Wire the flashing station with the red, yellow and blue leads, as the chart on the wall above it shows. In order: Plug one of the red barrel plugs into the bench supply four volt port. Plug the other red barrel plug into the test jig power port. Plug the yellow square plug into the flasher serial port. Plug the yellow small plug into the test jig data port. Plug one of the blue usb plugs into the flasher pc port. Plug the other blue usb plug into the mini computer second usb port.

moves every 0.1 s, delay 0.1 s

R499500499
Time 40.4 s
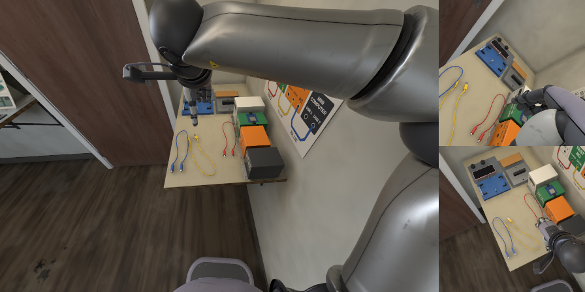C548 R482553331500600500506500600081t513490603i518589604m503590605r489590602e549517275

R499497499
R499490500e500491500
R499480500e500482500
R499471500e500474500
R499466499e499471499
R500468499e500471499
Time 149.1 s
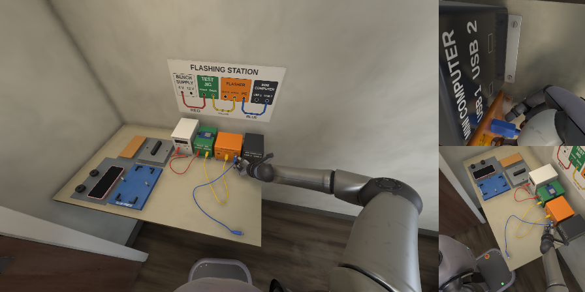C548 R516643359441504580495600491014t512521604i513558605m505536559r492534554e586577283

R500499499m500500502
R504498496r500500501
R510497491m500500501
R518494484
R524488479499500499500
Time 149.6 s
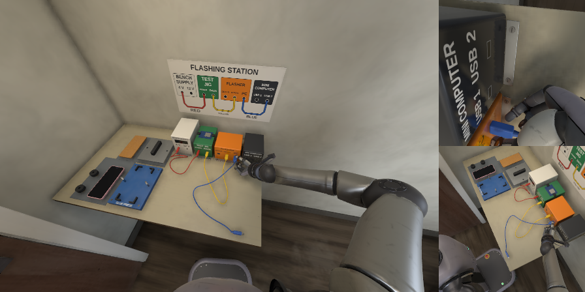C548 R519642357441504580495600491014t512521604i513558605m506536562r492534555e589576280

R523473479496503497500
R516459480492506494500
R502454473487511490500
R491459462482515486500
R482472450477518483500
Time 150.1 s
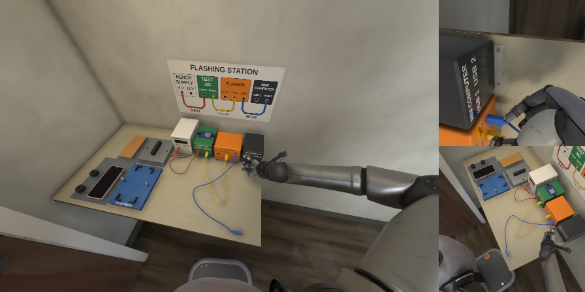C548 R524630348449518584502598480014t512521604i513558605m506536562r492534556e590556276

R478483443474520481500
R476491439473521480500e454454520
R476494438473521479500
R475496438473521479500
R475496438473521479500
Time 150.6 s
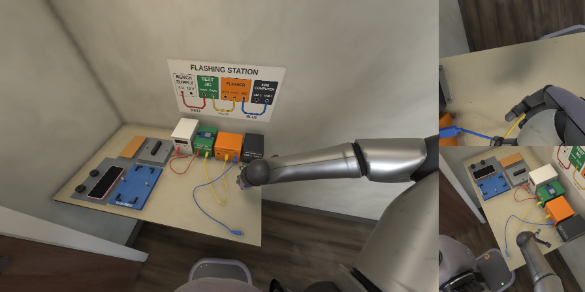C548 R516626325482556581515583446014t512521604i513558605m506536562r492534556e573538282

R474497439473522479500
R474497439473522479500
R473498440472521479500
R473500440472521480500
R474503440472521480500
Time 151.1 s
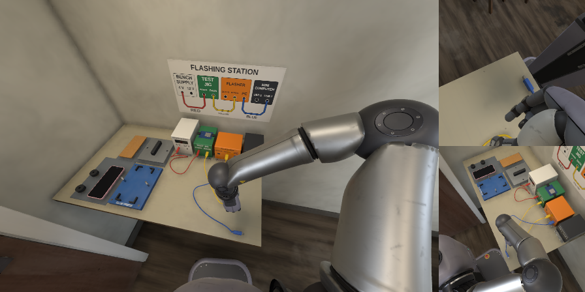C548 R508626302521581555514553417014t512521604i513558605m506536562r492534556e551535291

R475509443473521480500
R480521456473521480500
R486533471473521480500
R493540486474520481500
R499541494477519483500
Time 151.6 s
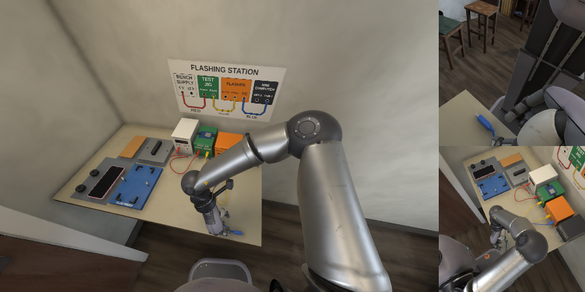C548 R503635284554583513497518402014t512521604i513558605m506536562r492534556e534549301

R502535499481515486500
R503527500486512489500
R502516500491507493500
R501508499
hold
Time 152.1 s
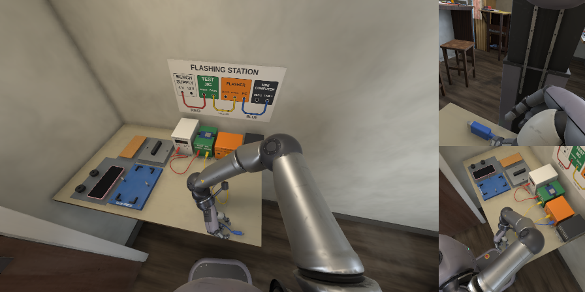C548 R504645283566575488482500402014t512521604i513558605m506536562r492534556e530564304

hold
hold
R505501499
R510503498
R515505497
R516507496
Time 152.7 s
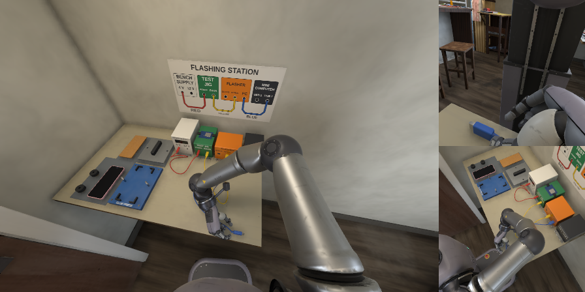C548 R506646283566574488482500402014t512521604i513558605m506536562r492534556e532564304

R514509497
R511511497
R507512498500501501500
R504512499
R501508499
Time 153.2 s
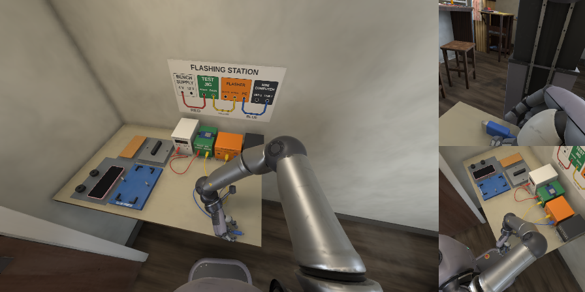C548 R510650282565575487482500402014t512521604i513558605m506536562r492534556e534566305

R500504499501500500500
R499501499
hold
hold
Rt500504500i500496500
hold
